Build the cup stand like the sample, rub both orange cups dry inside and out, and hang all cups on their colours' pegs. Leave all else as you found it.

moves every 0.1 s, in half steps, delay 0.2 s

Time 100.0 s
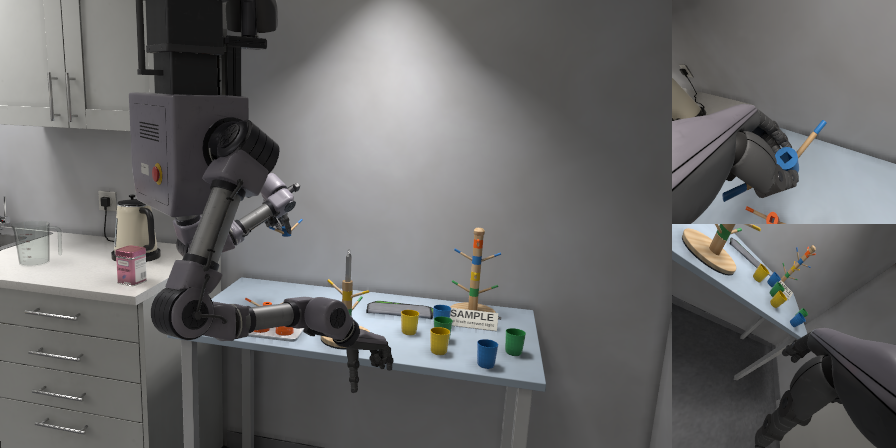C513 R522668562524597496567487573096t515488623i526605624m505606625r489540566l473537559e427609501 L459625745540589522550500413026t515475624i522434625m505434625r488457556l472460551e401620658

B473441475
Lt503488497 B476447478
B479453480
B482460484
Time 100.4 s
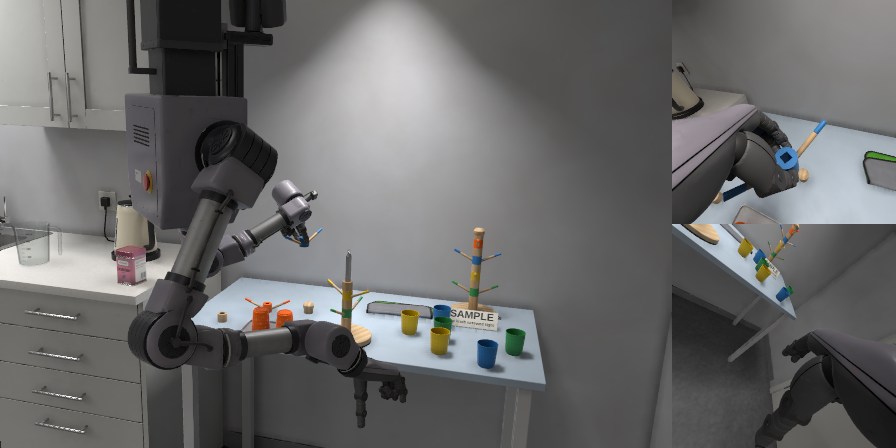C513 R524668526523597494572487568096t515488623i526605624m505606625r489540566l473537559e426609473 L476625713541589519543500410026t515475624i522434625m505434625r488457556l472460551e411620632

B487470488
B491480492
Lt500488497
hold
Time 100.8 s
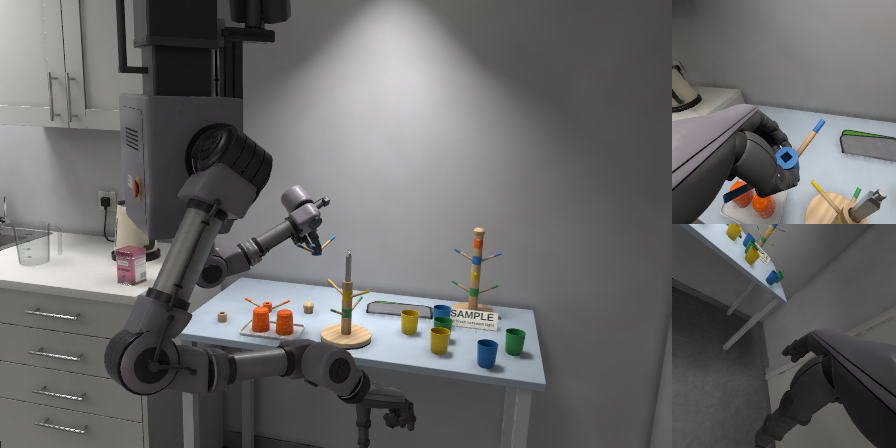C513 R524668505523597493575487565096t515488623i526605624m505606625r489540566l473537559e424609458 L484625694542589518539500408026t516475624i522434625m505434625r488457556l472460551e416620618

hold
hold
hold
hold
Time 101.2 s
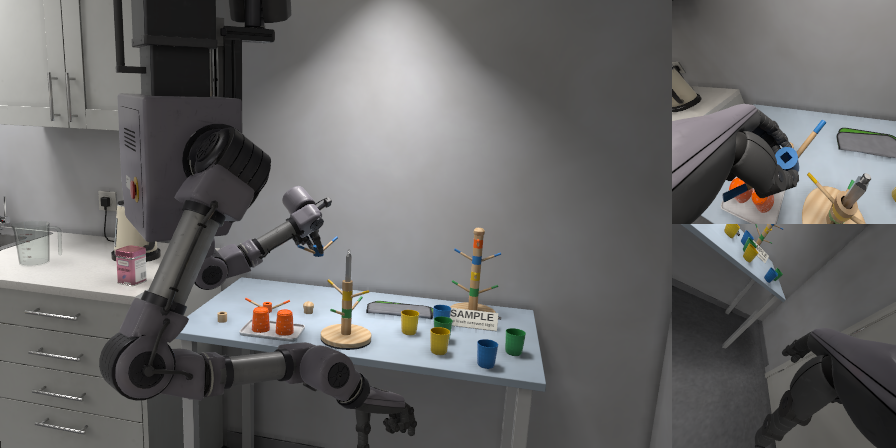C513 R524668504523597493575487565096t515488623i526605624m505606625r489540566l473537559e424609458 L485624693542589518539500408026t515475624i522434625m505434625r488457556l472460551e415620618

hold
L516482495500496500500
L533462485500492500500
L551452476500490500500
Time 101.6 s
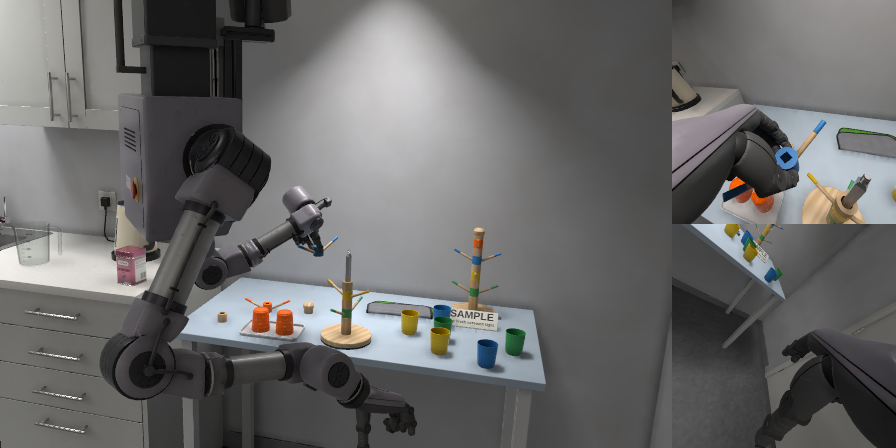C513 R524668504523597493575487565096t515488623i526605624m505606625r489540566l473537559e424609458 L485624693542589518539500408026t515475624i522434625m505434625r488457556l472460551e417619617

L557454475500490500500
L556458473500490500500
L551466476498490501500
L540478481
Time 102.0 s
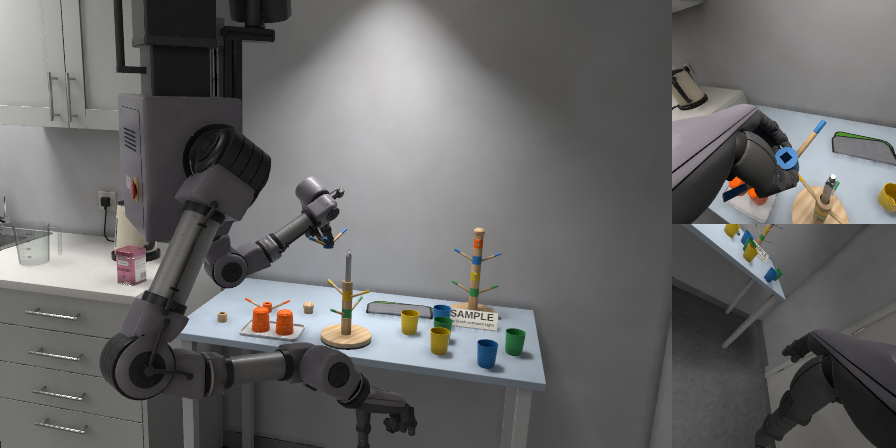C513 R524668503523597493575487565096t515488623i526605624m505606625r489540566l473537559e424609458 L495615688541589521545500411026t515475624i522434625m505434625r488457556l472460551e435615611

L527490487500496500500
L513498494
L505500497
hold
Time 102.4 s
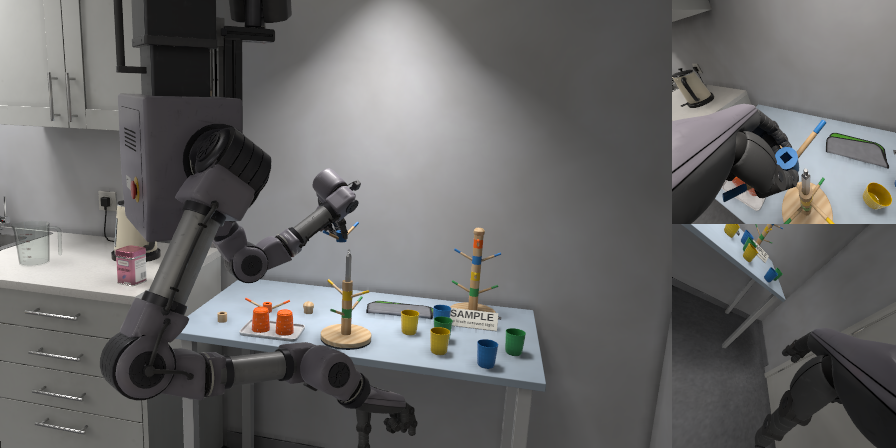C513 R524668504523597493575487565096t515488623i526605624m505606625r489540566l473537559e424609458 L503611685539589522549500413026t515475624i522434625m505434625r488457556l472460551e443612608

L500500500
hold
hold
hold
hold
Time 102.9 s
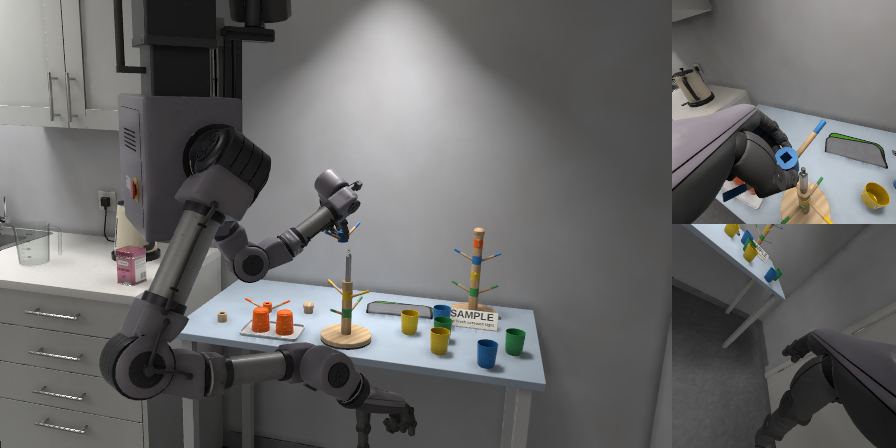C513 R524668504523597493575487565096t515488623i526605624m505606625r489540566l473537559e424609458 L503611685540589522549500413026t515475624i522434625m505434625r488457556l472460551e443612608

L498500501
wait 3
L510508508500498500500
L520516516
L525524517498496501500
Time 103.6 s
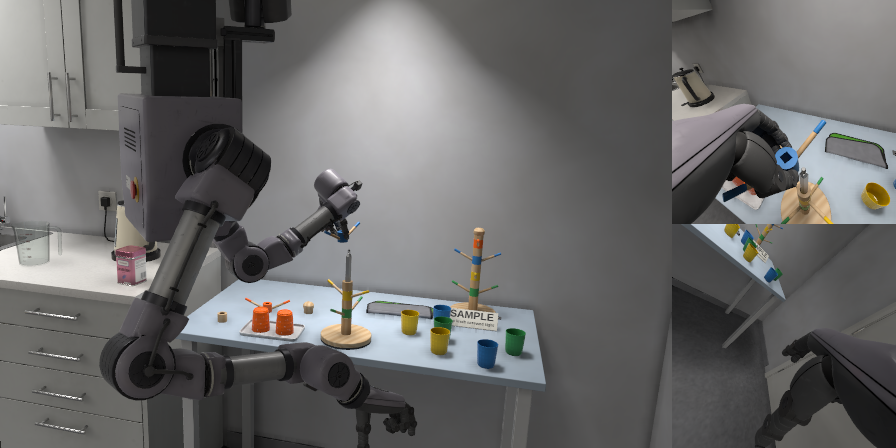C513 R524668503523597493575487565096t515488623i526605624m505606625r489540566l473537559e424609458 L503611685540589522550500413026t515475624i522434625m505434625r488457556l472460551e443612609

L521528515
L514530510501498502500
L506532506
L502532499
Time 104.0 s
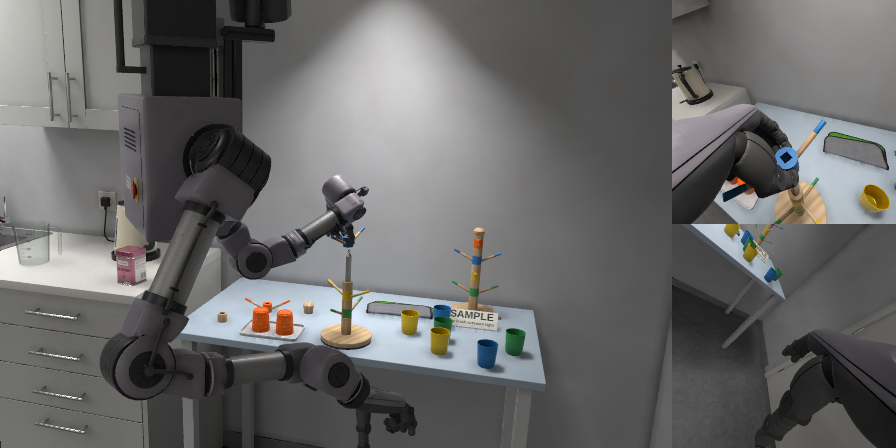C513 R524668504523597493575487565096t515488623i526605624m505606625r489540566l473537559e424609458 L508617688538590523552500414026t515475624i522434625m505434625r488457556l472460551e445611611

L500532500
L500530500
L500528500
L499520498
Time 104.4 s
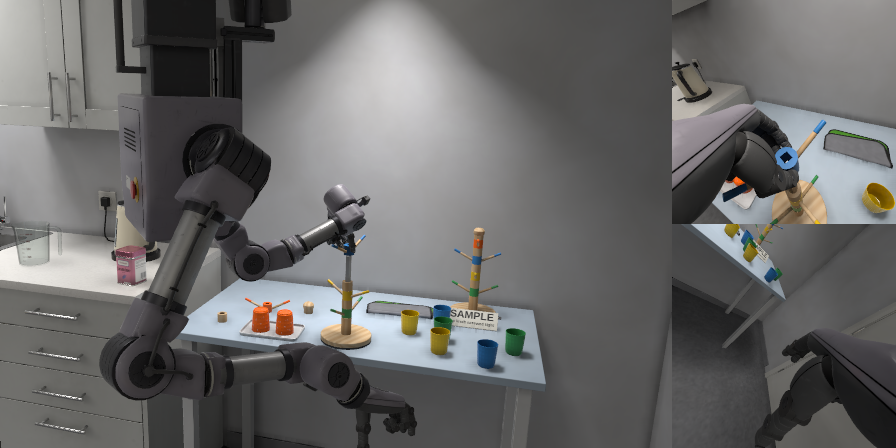C513 R524668504523597493575487565096t515488623i526605624m505606625r489540566l473537559e424609458 L508624689538589523552500414026t515475624i522434625m505434625r488457556l472460551e443612610

L500514500
hold
L500502500
hold
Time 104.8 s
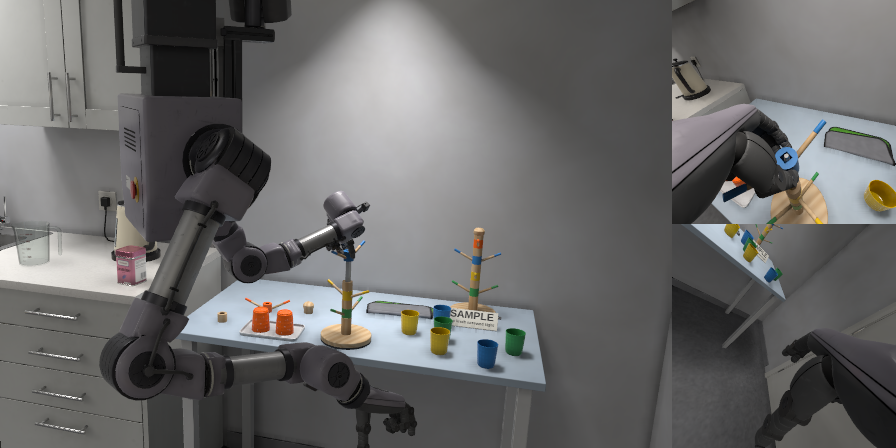C513 R524668504523597493575487565096t515488623i526605624m505606625r489540566l473537559e424609458 L508627688538590523552500414026t515475624i522434625m505434625r488457556l472460551e442613609

hold
L500530500
L500558500
L497574499
L498564501
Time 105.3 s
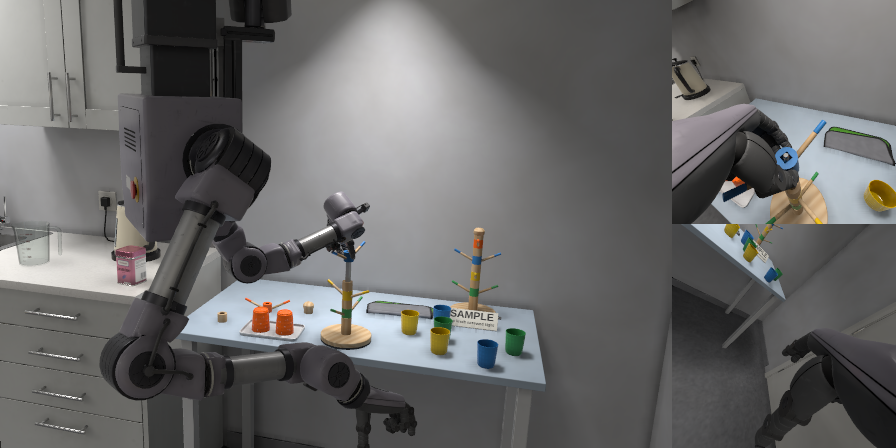C513 R524668504523597493575487565096t515488623i526605624m505606625r489540566l473537559e424609458 L508631688538590523552500414026t515475624i522434625m505434625r488457556l472460551e440614609

L500550500
L500526500
L500510500
hold
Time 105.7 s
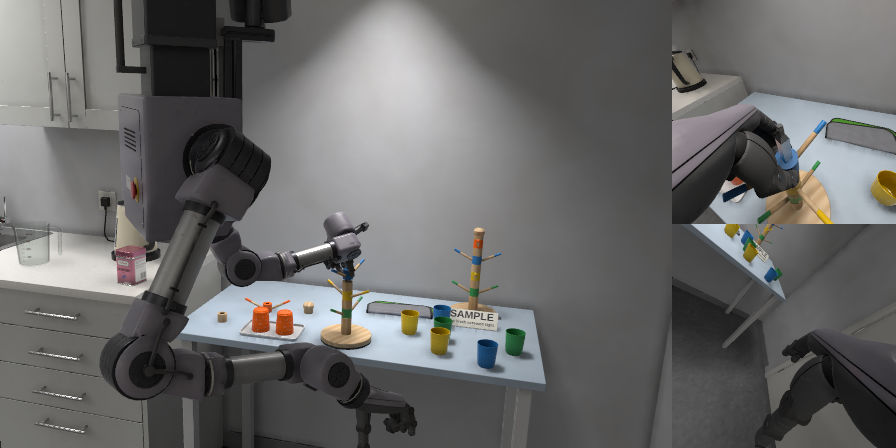C513 R524668503523597493575487565096t515488623i526605624m505606625r489540566l473537559e424609458 L508642688538590523552500414026t515475624i522434625m505434625r488457556l472460551e438615608

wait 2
Lt501494499i500503499m500503499
Lt500499500i500501500m500501500
Lt500501500i500499500m500499500
hold
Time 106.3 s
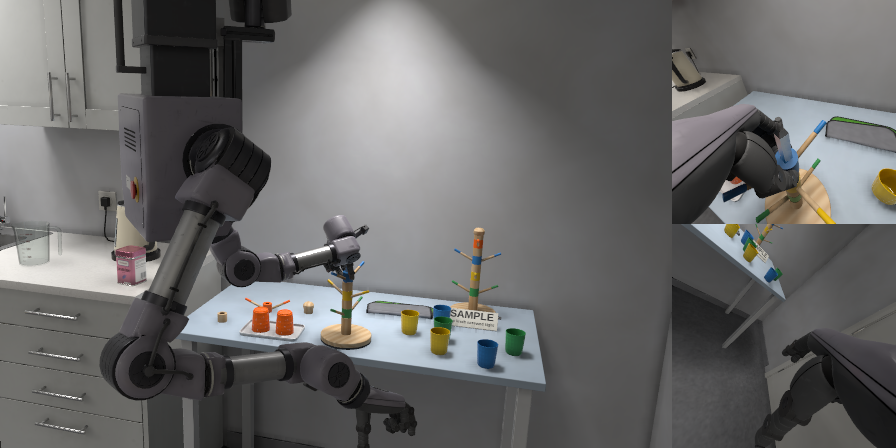C513 R524668504523597493575487565096t515488623i526605624m505606625r489540566l473537559e424609458 L508643688538590523552500414026t515475624i522434625m505434625r488457556l472460551e438615608

Lt500501500i500499500m500499500
Li500499500m500498500
Lt500505500i500495500m500494500
Lt500508500i501490500m500491500r500502504l500501504
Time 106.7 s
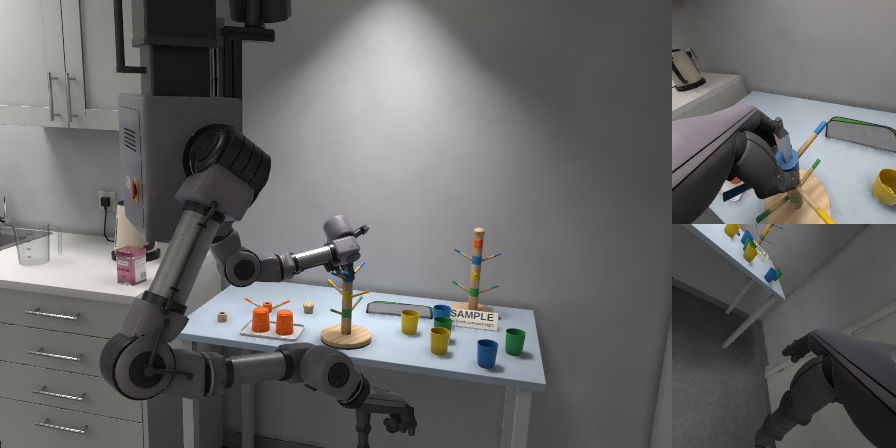C513 R524668504523597493575487565096t515488623i526605624m505606625r489540566l473537559e424609458 L508643688538590523552500414030t515477624i522433625m505433625r488457556l472460551e438615608

Lt500508500i501490500m500491500r500501505l501502505
Lt500504500r500501505l501502507
Lr500501506
Ll500500503
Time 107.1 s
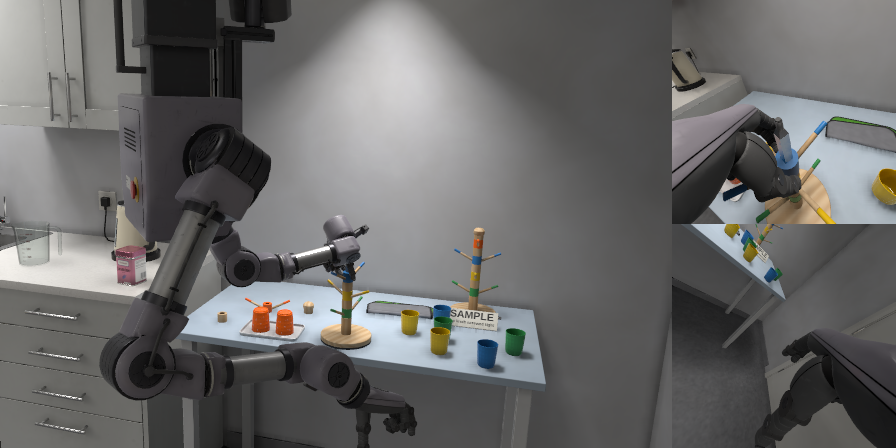C513 R524668504523597493575487565096t515488623i526605624m505606625r489540566l473537559e424609458 L508643688538589523552500414046t515485624i523423625m505423625r488459560l473462555e438615608

L493494497r500501504l500500502
L482484490
L468472487498504501500
L457462490498510501500
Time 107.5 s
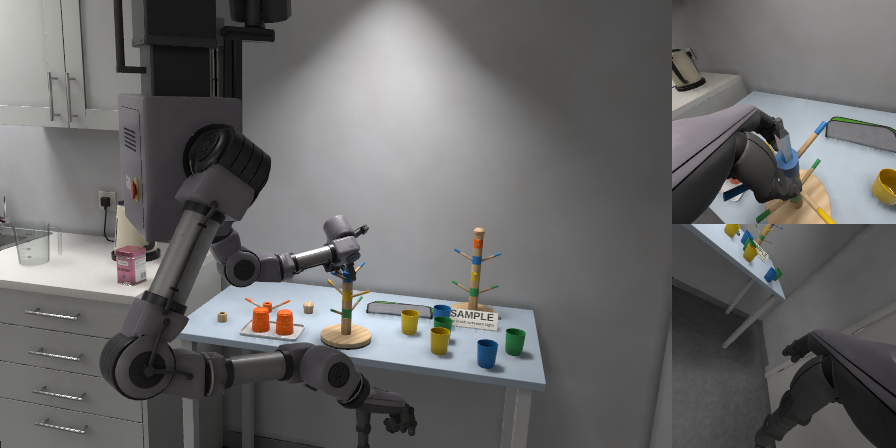C513 R524668504523597493575487565096t515488623i526605624m505606625r489540566l473537559e424609458 L507642688538589523552500414048t515485624i523422625m505422625r489460565l473462559e437615607

L448460498497516502500
L441468505495526503500
L437486510496538505500
L438514514497544507500
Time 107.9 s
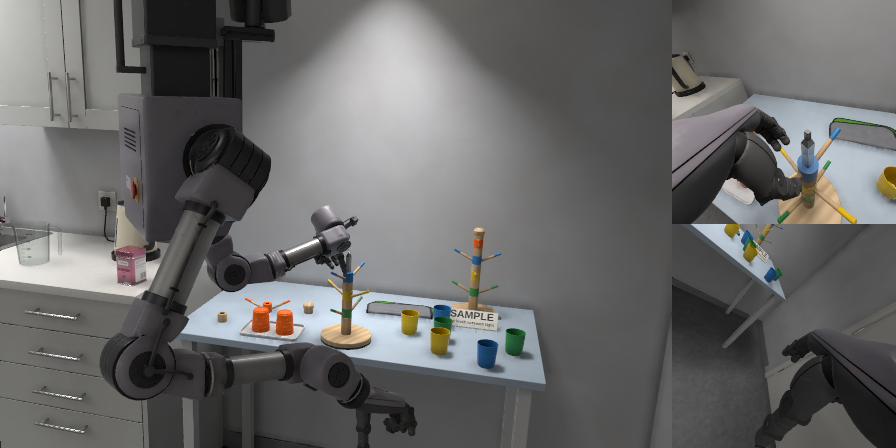C513 R524668503523597493575487565096t515488623i526605624m505606625r489540566l473537559e424609458 L498635686539590518544499410048t515485624i523422625m505422625r489460566l473463560e427619608

L442546514499546506500
L447572513498544504500
L452586507497536502500
L462582503497526499500
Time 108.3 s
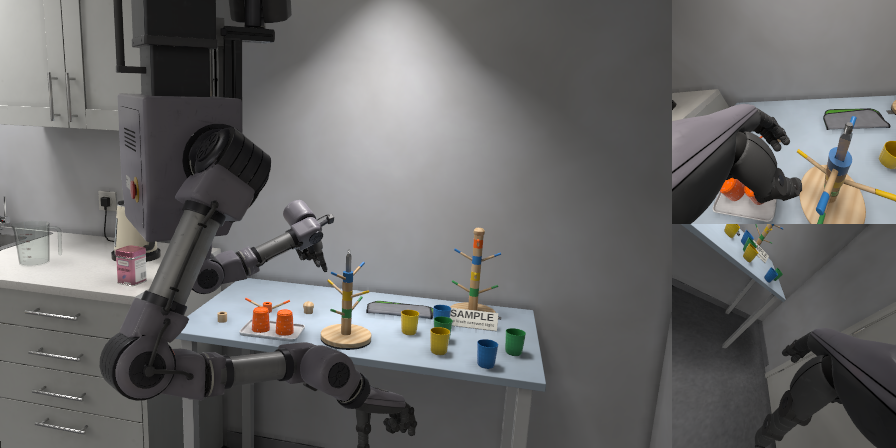C513 R524668504523597493575487565096t515488623i526605624m505606625r489540566l473537559e424609458 L486640688539592504514499401048t515485624i523422625m505422625r489460566l473463560e404621616

L471568502497518499500
L479546501499510498500
L489528502500506500500
L496512501500502500500
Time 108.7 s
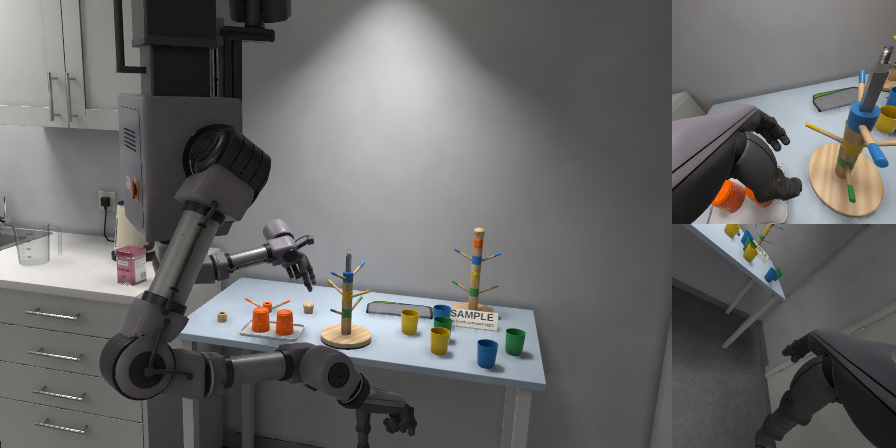C513 R524668503523597493575487565096t515488623i526605624m505606625r489540566l473537559e424609458 L478655689538592495497496400048t515485624i523422625m505422625r489460566l473463560e392620618

hold
hold
hold
B501504504
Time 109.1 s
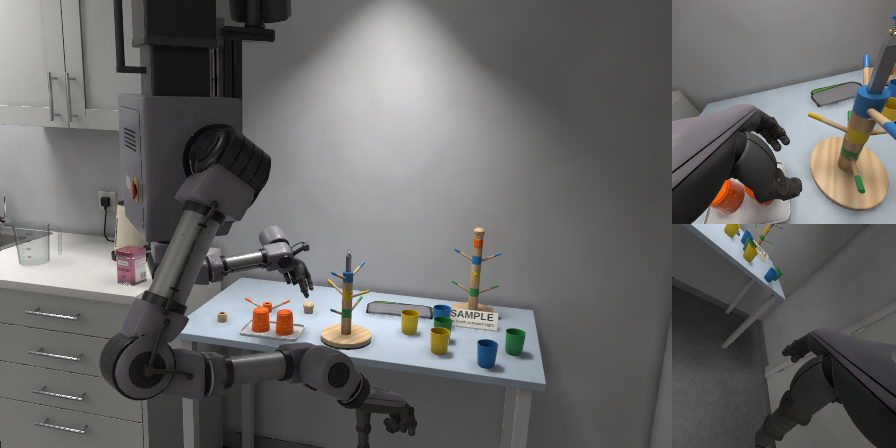C513 R524668504523597493575487565096t515488623i526605624m505606625r489540566l473537559e424609458 L477657689539592495495497400048t515485624i523422625m505422625r489460566l473463560e391620618

B502516517
B503532535
B504546550
B505554559
B505554559
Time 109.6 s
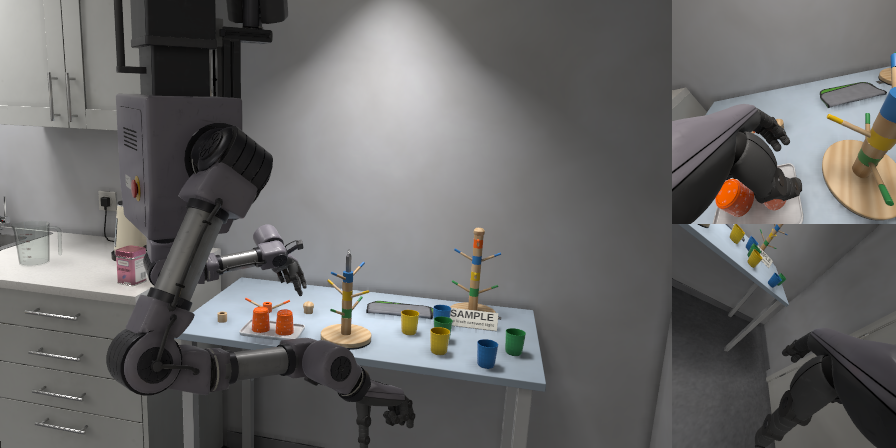C513 R524668518524597495570487570096t515488623i526605624m505606625r489540566l473537559e427609469 L465658700539592497502497400048t515485624i523422625m505422625r489460566l473463560e380620625

B504547552
B503535538
B501518520
hold
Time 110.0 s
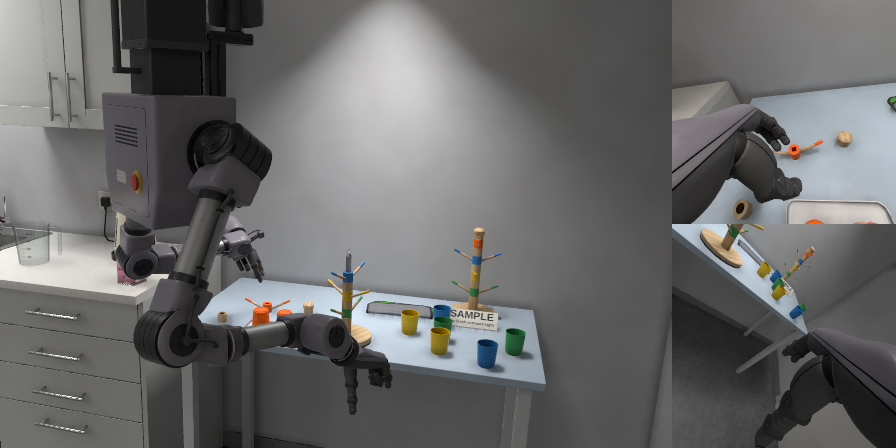C513 R516668555524597499558487580096t515488623i526605624m505606625r489540566l473537559e429609489 L429657725539592504518497402048t515485624i523422625m505422625r489460566l473463560e359620637

hold
hold
hold
hold
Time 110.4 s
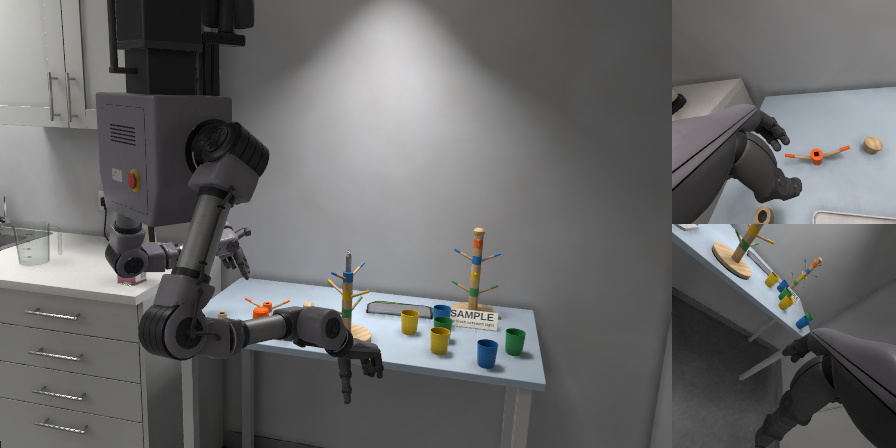C513 R515668558524597499557487581096t515488623i526605624m505606625r489540566l473537559e429609490 L425658727539592504520496402048t515485624i523422625m505422625r489460566l473463560e358620637

hold
hold
L478518493500514500500
L453538483501528497500
